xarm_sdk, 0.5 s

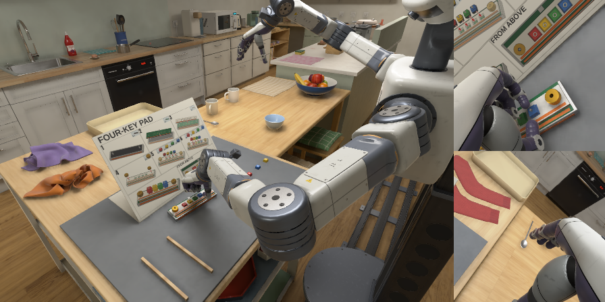R 615 -108 402, 0 0 -100, 100 0 0, 96, tips 15 -12 123, 21 106 124, 4 106 125, -13 107 122, -28 104 102. L 558 332 41, 0 0 -100, -97 23 0, 8, tips 18 -31 107, 18 -63 108, 7 -43 70, -9 -41 61, -21 -40 56. Base. Camera 99 828 633, 49 -70 -53, -83 -56 -3
right.set_servo_cartesian([615.3, -108.0, 401.7, 180.0, 0.0, 90.0])
right.set_gripper_position(850)
right.move_thumb(14.9, -12.0, 123.1)
right.move_index(21.1, 105.6, 124.2)
right.move_middle(3.9, 106.3, 125.3)
right.move_ring(-12.5, 106.7, 121.6)
right.move_little(-28.2, 104.4, 102.2)
left.set_servo_cartesian([557.8, 332.1, 41.1, 179.9, 0.0, -103.2])
left.set_gripper_position(69)
left.move_thumb(18.1, -30.6, 106.6)
left.move_index(17.9, -63.5, 108.2)
left.move_middle(6.6, -43.3, 70.2)
left.move_ring(-9.5, -41.0, 61.4)
left.move_little(-21.4, -40.4, 55.6)
base.move(0.0, 0.0, 0.0)

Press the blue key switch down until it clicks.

right.set_servo_cartesian([615.5, -107.9, 401.6, 180.0, 0.0, 90.0])
left.set_servo_cartesian([549.5, 336.5, 24.3, 179.8, 0.0, -103.2])
left.set_gripper_position(70)
left.move_thumb(17.1, -30.6, 106.6)
left.move_index(17.7, -62.7, 108.2)
left.move_middle(6.6, -43.3, 74.2)
left.move_ring(-9.6, -41.0, 64.4)
left.move_little(-21.4, -40.4, 57.6)
